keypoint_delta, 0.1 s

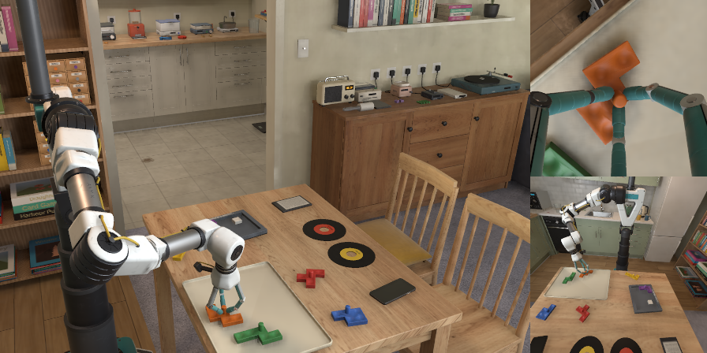R -122 1015 1297, -8 95 31, 70 -17 70, 11, tips 0 -13 200, 10 6 199, -10 6 200. Base. Camera 1802, 0 41 91, 100 0 0

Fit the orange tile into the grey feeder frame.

R500486499508499509492502493t500510497i488492495m512493495 B500500500
